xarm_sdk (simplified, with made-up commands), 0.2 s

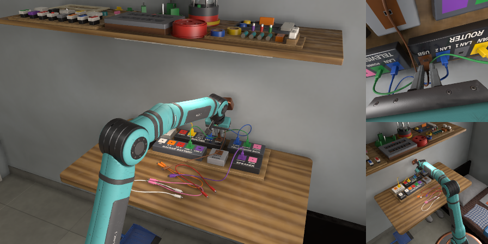R 921 37 85, 44 13 -89, -27 96 0, 15. Base. Camera -248 -594 864, 71 52 -48, 59 -81 1
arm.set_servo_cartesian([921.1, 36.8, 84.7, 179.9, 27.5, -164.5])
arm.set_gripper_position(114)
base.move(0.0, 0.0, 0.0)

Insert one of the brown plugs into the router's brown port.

arm.set_servo_cartesian([922.6, 37.4, 69.8, 180.2, 26.6, -164.3])
arm.set_gripper_position(42)
base.move(0.0, -0.1, 0.0)
